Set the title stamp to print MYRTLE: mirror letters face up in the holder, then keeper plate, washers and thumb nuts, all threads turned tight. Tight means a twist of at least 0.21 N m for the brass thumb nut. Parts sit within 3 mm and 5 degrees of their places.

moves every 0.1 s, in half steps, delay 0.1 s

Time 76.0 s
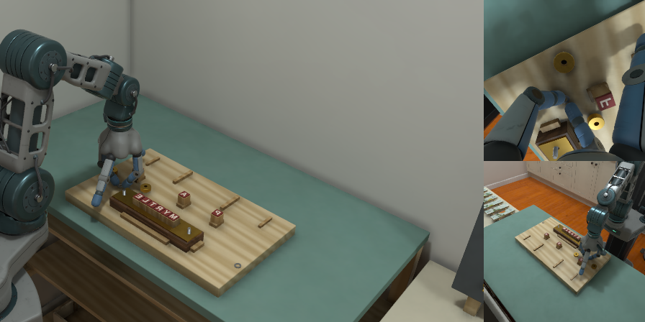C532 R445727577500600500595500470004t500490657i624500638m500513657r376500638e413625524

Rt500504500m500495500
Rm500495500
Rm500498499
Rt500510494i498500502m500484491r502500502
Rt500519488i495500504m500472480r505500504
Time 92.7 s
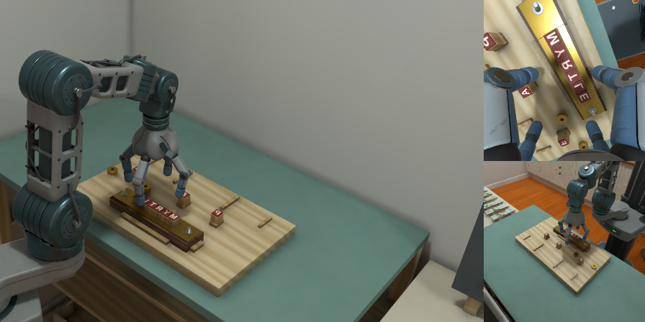C532 R464712559500600500405500530105t500439658i564500658m500564658r436500658e430623501

R420502593502472499500t500512500i488500500m500488500r512500500
R420502593503472501500t500512500i488500500m500488500r512500500
R422502589501472502500t500512500i488500500m500488500r512500500
R428502583501474502500t500512500i488500500m500488500r512500500
R445502562502480499500t500512500i487500500m500487500r513500500
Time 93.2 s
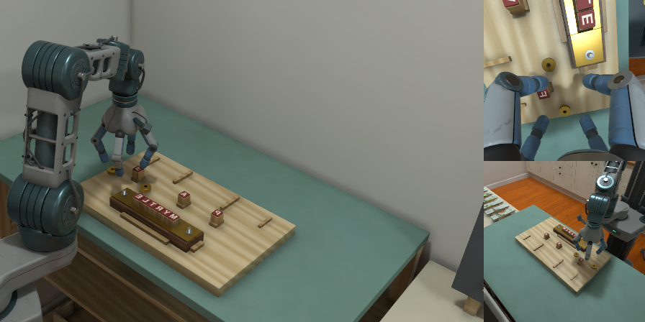C532 R444712583500600499400500504070t500458658i547500658m500547658r453500658e426626519

R466500539502488499500t500505500i487500500m500487500r513500500
R485498517t500506500i489500500m500493500r507500500
R496500505501498502500i494500500m500494500r506500500
Rt500504499i496500498m500495498r505500498
R502500499t500509497i487500495m500485495r515500495
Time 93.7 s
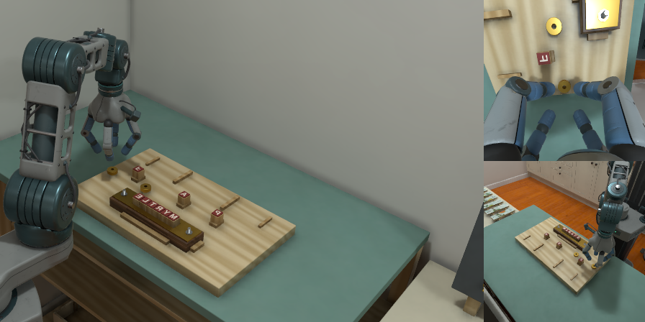C532 R437712591500600500400500496045t500469658i532500658m500533658r467500658e424627523

Rt500501500i499500500m500498500r502500500
R500508500t500498501
R502522499
R502538499m500503501r497500501
R502550499
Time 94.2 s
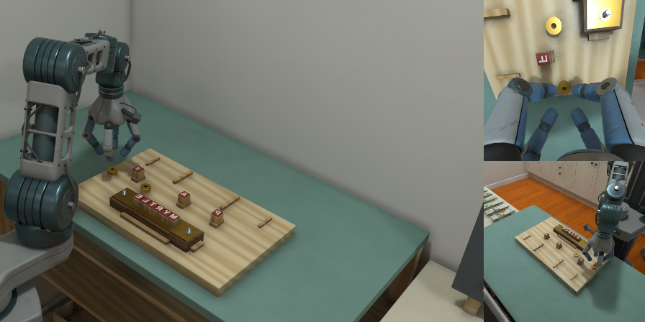C532 R437715591500600500400500496040t500470657i529500657m500529657r471500657e424627524

R500552500
R500546500
R500532500
R502516499502500499500
R502506499t500505500i495500500m500495500r505500500
